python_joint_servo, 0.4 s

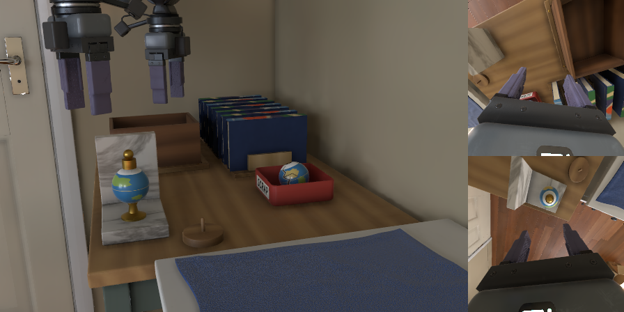R joints -3 8 -64 100 43 -92 138, 234 17 210, 0 0 -100, 89 -45 0, 66. L joints -32 -9 18 113 -12 -81 -6, 222 309 182, 0 0 -100, -4 100 0, 76. Torso joints 720. Base. Camera 650 -562 312, -31 91 -27, 95 31 -2
right.servo_j([-0.047, 0.142, -1.117, 1.738, 0.752, -1.600, 2.405])
right.gripper.move(0.066)
left.servo_j([-0.552, -0.156, 0.313, 1.977, -0.213, -1.405, -0.099])
left.gripper.move(0.076)
torso.move(0.720)
base.move(0.000, 0.000, 0.000)

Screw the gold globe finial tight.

finish()
